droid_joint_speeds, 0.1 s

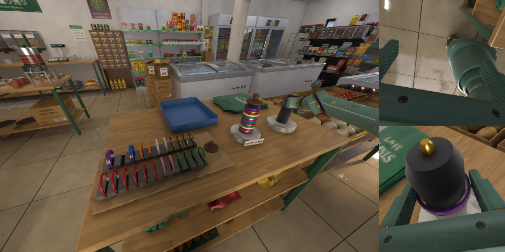R joints 111 79 -102 64 -134 31 37, 631 -752 139, 75 -51 -42, -56 -83 0, 70. L joints 169 68 -129 109 163 -130 83, 433 378 230, -1 0 -100, 0 -100 0, 110. Torso joints 190. Base. Head -20 34. Camera 219 -30 421, 78 -28 -56, -34 -94 0

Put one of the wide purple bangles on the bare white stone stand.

[-0.22, -0.03, 0.01, -0.04, -0.16, -0.19, 0.35, 0.45, 0.00, 0.00, 0.00, 0.00, 0.00, 0.00, 0.00, 0.00, 0.000, 0.000, 0.000, 0.00, 0.00, 0.00]
